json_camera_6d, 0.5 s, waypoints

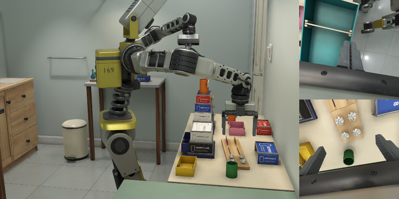R 352 128 1391, 2 98 22, 98 3 -19, 104. L 201 -221 1862, -5 99 -11, -98 -3 21, 1. Base. Camera 577, -2 -98 -22
{"right": {"position": [0.352, 0.128, 1.391], "rotation": [0.190, -0.220, 0.957, 0.982, 0.025, -0.189], "gripper": 0.104}, "left": {"position": [0.201, -0.221, 1.862], "rotation": [-0.209, -0.122, -0.970, -0.976, -0.028, 0.214], "gripper": 0.001}, "base": [0.000, 0.000, 0.000]}

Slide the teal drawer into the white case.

{"right": {"position": [0.352, 0.129, 1.391], "rotation": [0.190, -0.220, 0.957, 0.982, 0.025, -0.189], "gripper": 0.104}, "left": {"position": [0.153, -0.191, 1.757], "rotation": [-0.200, -0.130, -0.971, -0.978, -0.029, 0.205], "gripper": 0.000}, "base": [0.000, 0.000, 0.000]}
